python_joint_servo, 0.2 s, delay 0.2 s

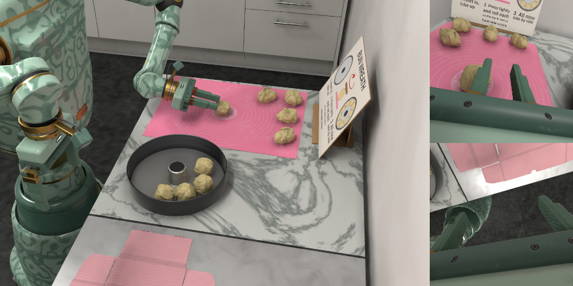R joints 16 114 -4 122 144 -99 58, 342 -418 308, 0 0 -100, 0 -100 0, 110. L joints 65 45 -120 117 0 -111 -24, 469 222 69, 97 9 -21, 9 -100 0, 30. Torso joints 334. Base. Camera 794 -999 964, -20 74 -64, 97 26 0
right.servo_j([0.273, 1.997, -0.061, 2.122, 2.511, -1.720, 1.004])
right.gripper.move(0.110)
left.servo_j([1.136, 0.782, -2.087, 2.043, 0.004, -1.937, -0.414])
left.gripper.move(0.030)
torso.move(0.334)
base.move(0.000, 0.000, 0.000)

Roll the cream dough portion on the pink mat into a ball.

right.servo_j([0.272, 1.997, -0.060, 2.123, 2.511, -1.720, 1.005])
left.servo_j([1.171, 0.849, -2.136, 2.016, -0.070, -1.841, -0.391])
